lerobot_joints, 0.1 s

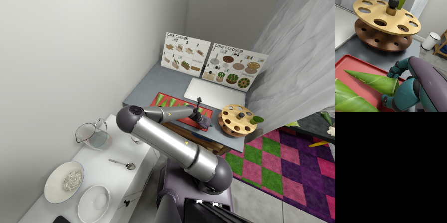R joints -70 71 -62 125 42 30 99, 403 -42 32, 30 -9 -95, -28 -96 0, 39, tips 15 20 124, 23 73 125, 6 76 125, -10 40 63, -21 39 56. Torso joints 709. Base. Head 8 58. Camera 10 165 760, 52 7 -85, 14 -99 0
{"j1.pos": -70.3, "j2.pos": 71.1, "j3.pos": -61.9, "j4.pos": 125.2, "j5.pos": 42.3, "j6.pos": 29.9, "j7.pos": 98.8, "grip.pos": 41, "thumb_x.pos": 15.2, "thumb_y.pos": 20.1, "thumb_z.pos": 123.9, "index_x.pos": 23.3, "index_y.pos": 73.1, "index_z.pos": 125.1, "middle_x.pos": 6.4, "middle_y.pos": 75.8, "middle_z.pos": 124.7, "ring_x.pos": -9.7, "ring_y.pos": 40.2, "ring_z.pos": 62.7, "little_x.pos": -20.7, "little_y.pos": 39.4, "little_z.pos": 56.0, "t1.pos": 709.1, "forward.pos": 0.0, "left.pos": 0.0, "turn_left.pos": 0.0, "pan.pos": 8.1, "tilt.pos": 58.0}

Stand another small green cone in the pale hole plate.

{"j1.pos": -70.5, "j2.pos": 70.7, "j3.pos": -62.7, "j4.pos": 125.3, "j5.pos": 41.7, "j6.pos": 30.5, "j7.pos": 98.5, "grip.pos": 24, "thumb_x.pos": 15.4, "thumb_y.pos": 29.5, "thumb_z.pos": 122.7, "index_x.pos": 23.0, "index_y.pos": 67.6, "index_z.pos": 124.3, "middle_x.pos": 6.4, "middle_y.pos": 68.5, "middle_z.pos": 124.2, "ring_x.pos": -9.7, "ring_y.pos": 40.2, "ring_z.pos": 60.5, "little_x.pos": -20.5, "little_y.pos": 39.5, "little_z.pos": 54.9, "t1.pos": 709.1, "forward.pos": 0.0, "left.pos": -0.1, "turn_left.pos": 0.0, "pan.pos": 8.0, "tilt.pos": 58.0}
